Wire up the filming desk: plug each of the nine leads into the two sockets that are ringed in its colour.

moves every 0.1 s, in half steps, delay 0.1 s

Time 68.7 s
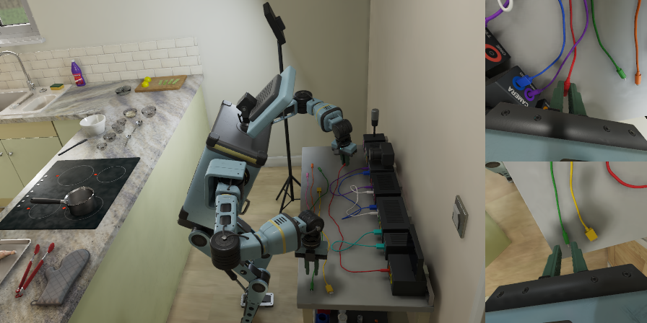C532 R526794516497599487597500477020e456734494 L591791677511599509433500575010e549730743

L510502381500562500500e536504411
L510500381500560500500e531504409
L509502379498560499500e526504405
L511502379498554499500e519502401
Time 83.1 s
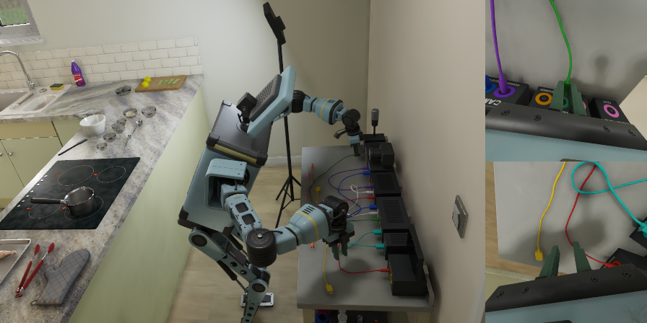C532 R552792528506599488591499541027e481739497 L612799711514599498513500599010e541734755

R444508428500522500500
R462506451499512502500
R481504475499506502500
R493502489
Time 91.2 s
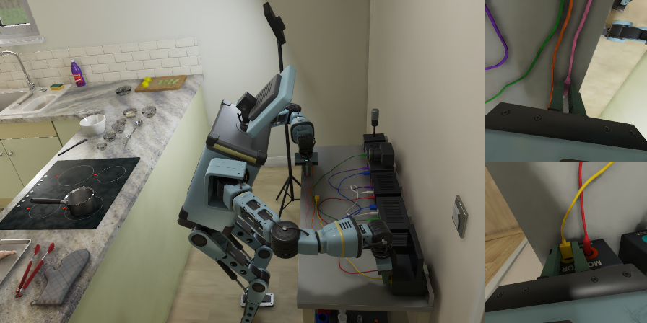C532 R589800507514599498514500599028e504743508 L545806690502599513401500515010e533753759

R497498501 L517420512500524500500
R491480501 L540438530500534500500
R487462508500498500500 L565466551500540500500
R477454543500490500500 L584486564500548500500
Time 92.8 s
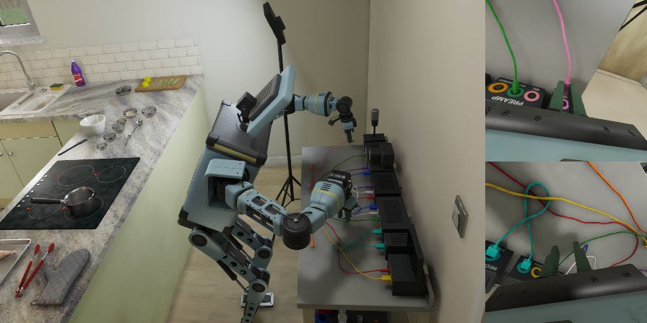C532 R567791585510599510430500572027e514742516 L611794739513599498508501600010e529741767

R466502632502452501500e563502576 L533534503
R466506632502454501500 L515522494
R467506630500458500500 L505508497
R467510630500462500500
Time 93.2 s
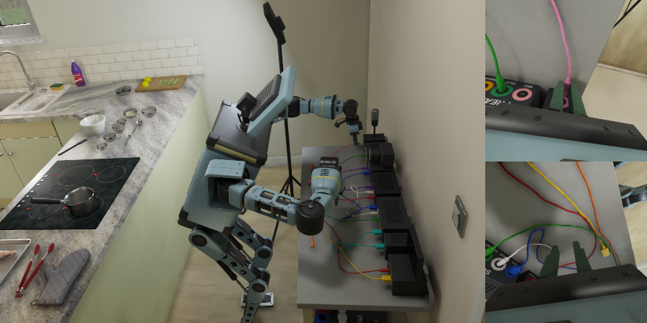C532 R560792614506599513409500543027e528742532 L617800740514599497513501599010e534744761

R469510623502470501500 L500502500
R473508599502480501500
R483504570501488498500e519498561
R492502535
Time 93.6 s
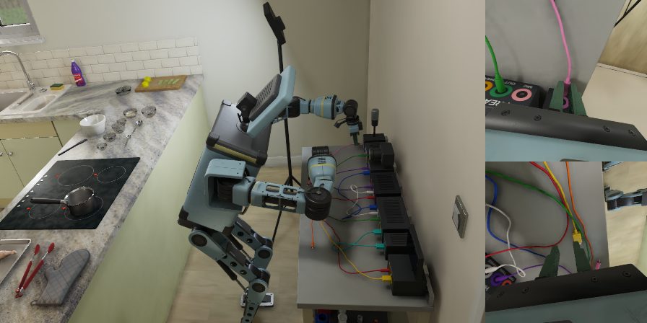C532 R554794638503599513403500524027e538745553 L617800740514599497513501599010e534744761

R497500514502498501500
hold
hold
hold
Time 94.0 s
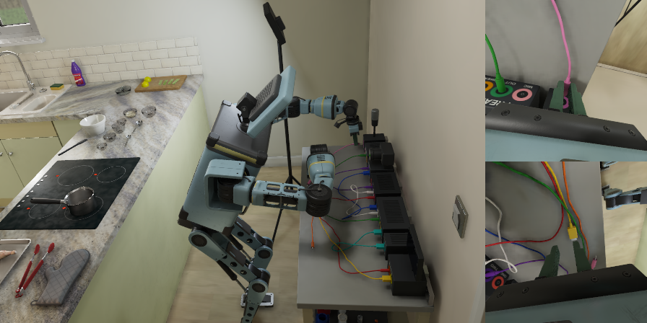C532 R554794641503599514402500522027e539744558 L617800740514599497513501599010e534744761

R490516499500502500500 L507500498
R480534497 L511498498
R478550497500502500500 L514498496
R482554498500504500500 L513500498
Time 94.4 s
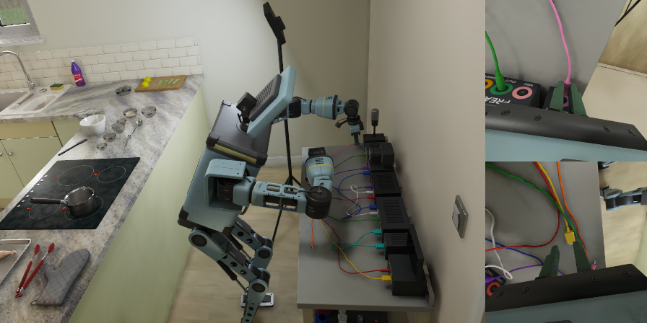C532 R551799641503599514403500523027e538747557 L619800740514599497513501599010e535744760

R488546498 L511500499
R496532501 L513502498
R500516500 L518502498
R502506501500500500473 L522502497
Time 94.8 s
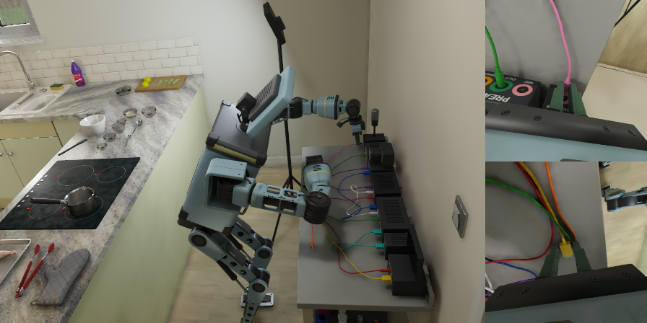C532 R549808641503599514403500524027e537752557 L620799740513599497513501599010e537744758

L527502496501500496500
L527502496500500494500
L533502496
L535504495499500491500
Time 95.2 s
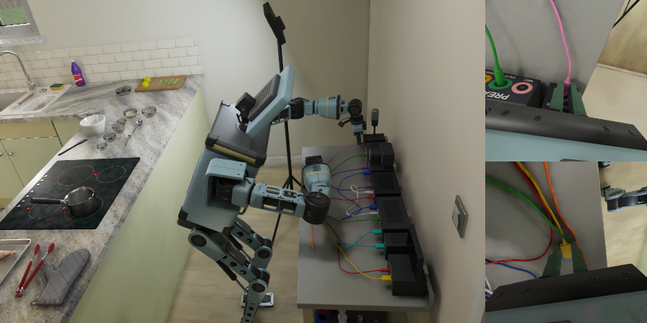C532 R548808641504599514403500524020e537753557 L621799740511599497513501599010e540744755

L533504496499500489500
L531504496499500485500
L531504496499500483500
L531504496499500485500
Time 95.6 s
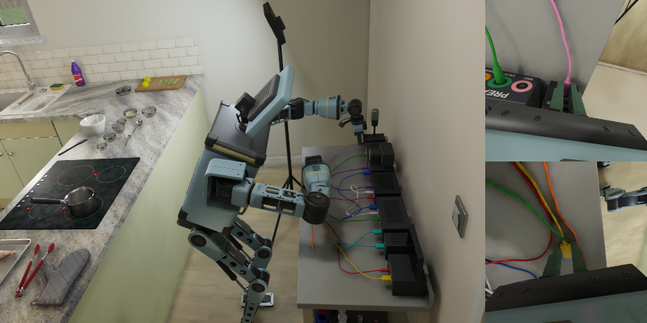C532 R548807641504599514403500524019e537753557 L622800739514599497513501599010e540745755

L522504497498500489500
L513502498499500496500e494492504
L507502498501500498500
L503500499500500500500
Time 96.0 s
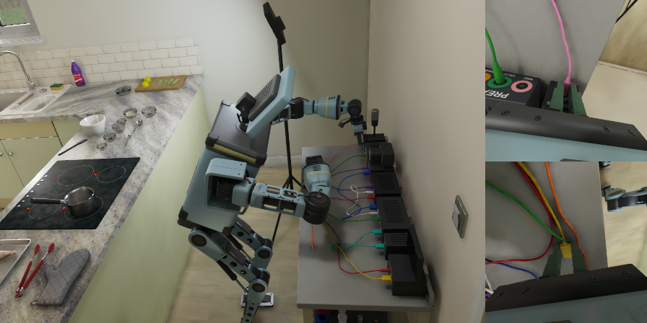C532 R549808641504599514403500525019e537752557 L623800739514599498514500599010e539744756

L503500499
hold
hold
R501480498 L503500499500500500510
R503456499500502500500 L501500498500500500509
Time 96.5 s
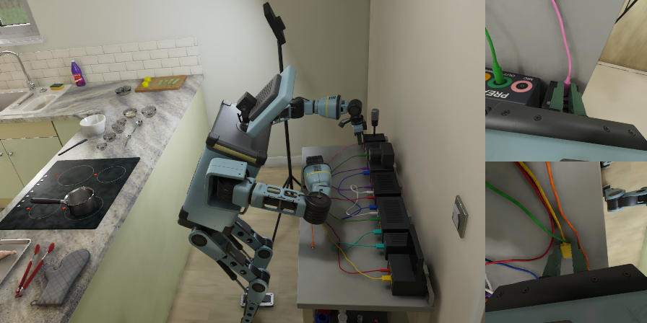C532 R549808641503599514403500525019e537752557 L623800739514599498514500599010e539744756

R513432498500514500500
R528420492500528500500e509452499 L497498501
R561442482500540500500e506460496 L493482502
R592474470500548500500e501480492 L482466496500502500500
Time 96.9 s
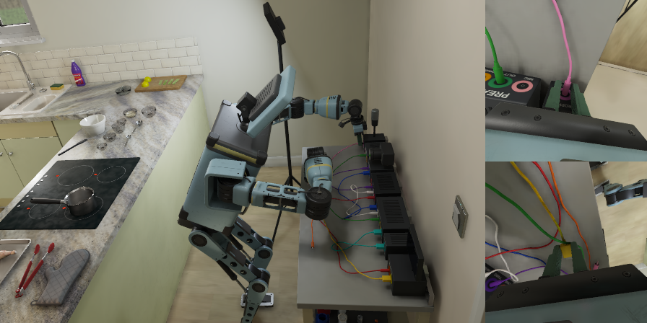C532 R552794640505599513406500535019e538745556 L622799739514599498514500599019e539744756

R600494447500556500500e494494479 L456460473500518500500
R592502421500564500500e488496460 L429464449500538500500
R576504401500570500500 L410478430499556502500
R560502390501570498500 L403494417499568502500
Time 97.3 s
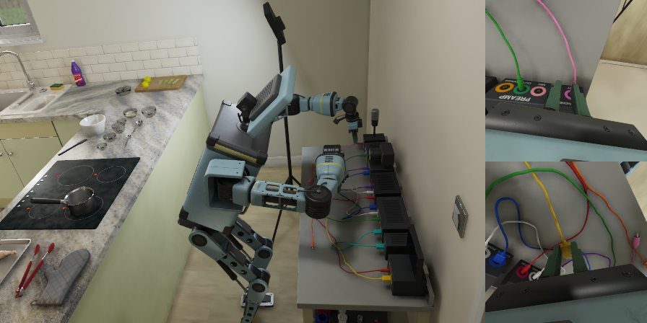C532 R572791628509599510429499570019e537742551 L613792734514599496527500596019e533741763

R548500381499570497500 L404500415499576502500
R537500377498568499500 L407502420497580501500
R531500377498564499500e465494435 L412500424497580501500
R532504380500558500500e467492442 L413502426499580504500
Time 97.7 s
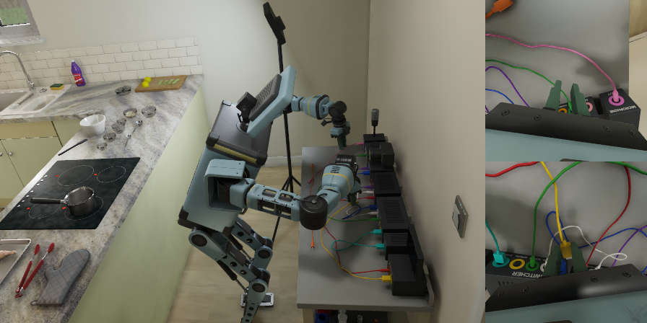C532 R583791603514599504474500596019e531743537 L593791717510599490573499568019e525741769

R538514393500548500500 L415502427499580502500e500496500
R540530412500538500500 L414502424499580502500
R534534448498522499500 L410502423499578502500
R526536479 L404508421499576502500
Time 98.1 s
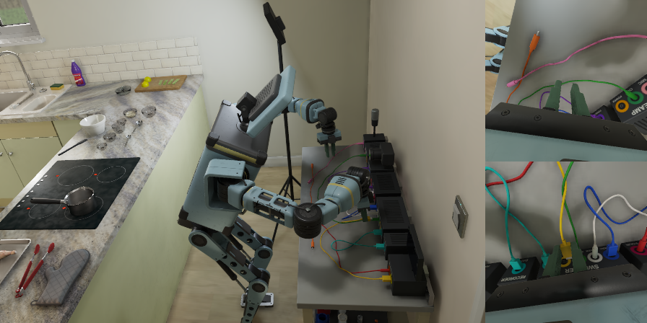C532 R590794580515599499511499599019e525743528 L574791701503599487599499516019e525741770

R516522497 L404510421497570501500
R506508500 L408512423497562501500
L425510435499542502500e536510468
L448506455499522502500
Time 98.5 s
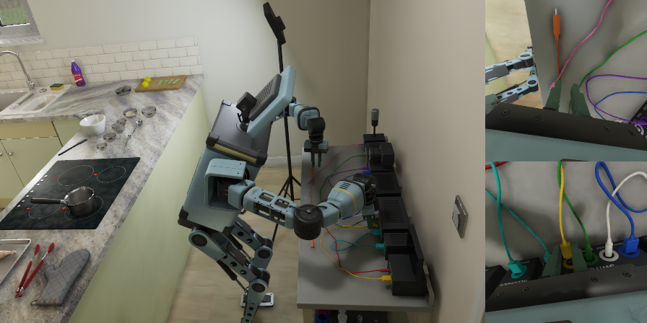C532 R594799577515599498514500599019e526745530 L554793684495599487593499463019e531744764

L472502476499510502500
L491502490
R499500502
L500500500
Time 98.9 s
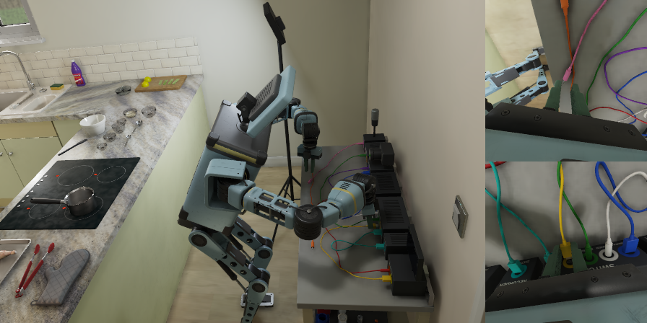C532 R594799577515599498514500599019e526745530 L546794678493599488588500453019e535745760

hold
hold
R506500500 L500518500503508497500
R513500500 L499538497508518494500
R515500501 L499552497511520493500
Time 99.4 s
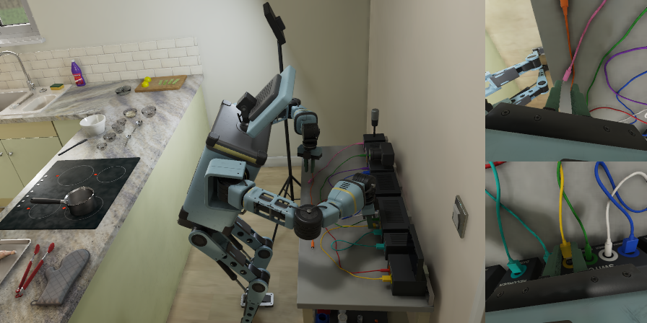C532 R594799577515599498514500599019e526745530 L546795678494599488587500451019e535746760

R513500498 L501554498508516494500
R511500498 L500544500505510497500
R515502499 L500530500
R520502498 L500516500
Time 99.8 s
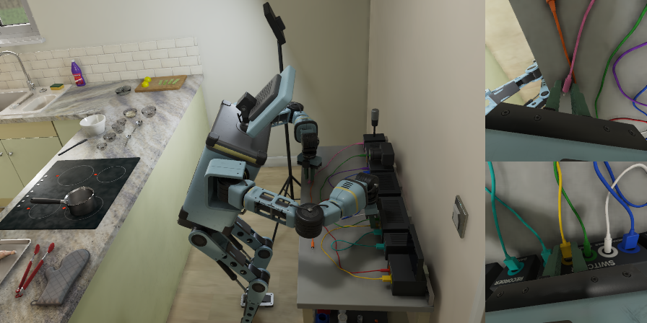C532 R597799577514599498514500599019e527745532 L546806677496600495581500441019e537751757

R527502496501500496500 L501506498500500500480
R528502497500500494500 L503502499
R528504497
R528504497499498489500
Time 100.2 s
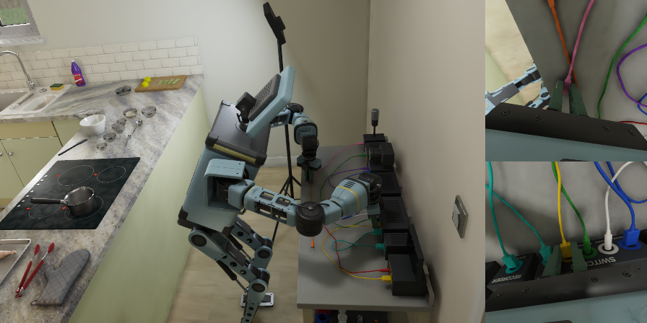C532 R598799577513599498514500599019e528745534 L545808677497600496581500441011e537752756

R531504496499498485500 L506502502500500500500
R531504496499498485500 L506502500
R528504497499500485500
R520504496500500487500
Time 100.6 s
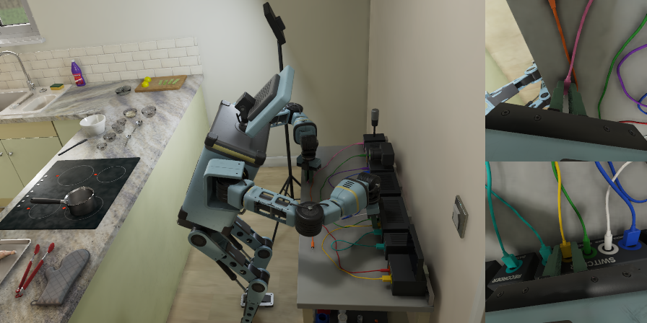C532 R598799577515599497514500599019e528745534 L545808677497600496581500441011e537752757

R511502498501500496500
R504500499502500501500
R500500500502500501500
hold
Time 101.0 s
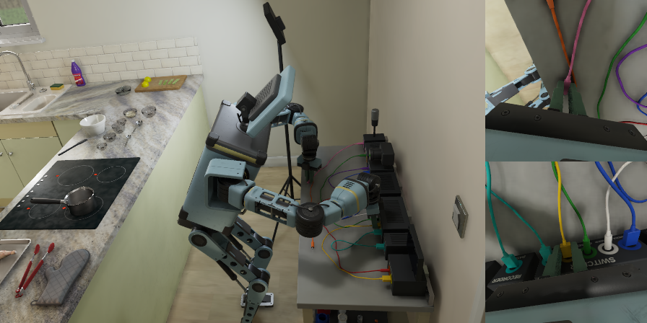C532 R598799577515599498514500599019e528745533 L546808677497600496581500441011e537752757

R500500500500500500500
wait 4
R498500499
L498502499
hold
hold
R498500499500500500510 L498482499
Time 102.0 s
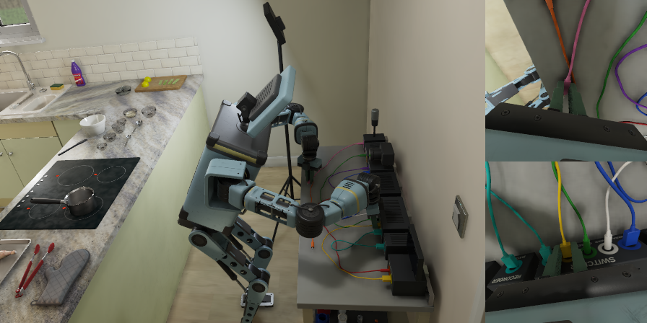C532 R598799577515599498514500599019e528745532 L546808677497600496581500441011e537752756

R498500499499500502508 L500458500500496500500
R498500499 L511432499500480500500
R497498501500500500500 L528420499500464500500e512460496
R491482501 L565442496500448500500e516466489
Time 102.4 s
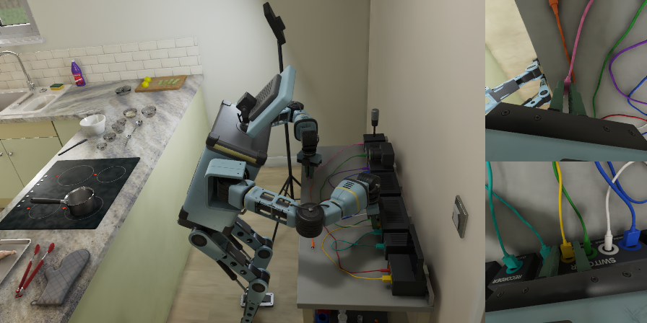C532 R598799577514599498514500599027e528745533 L546800677497600495584500446011e538748757

R480464502 L594474496500438500500e518482483
R447456507e480476466 L607494509502430501500
R414458511501500503493 L606502523501424498500
R412472510 L597502539501422498500
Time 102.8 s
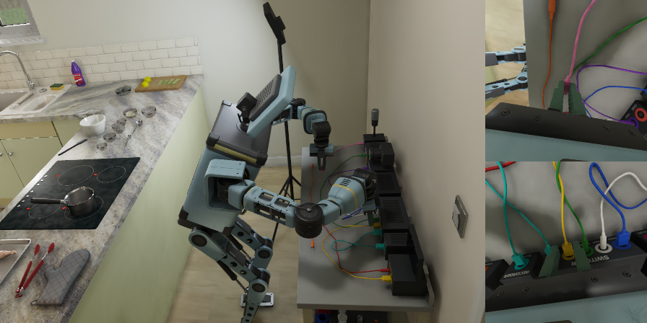C532 R592793578515599498514500599027e525742529 L564791677498600495599501488011e541743754

R430488508 L588502553501422498500
R460498506 L579502565501422498500
L573502573501422498500
R497502501 L568502580503422499500
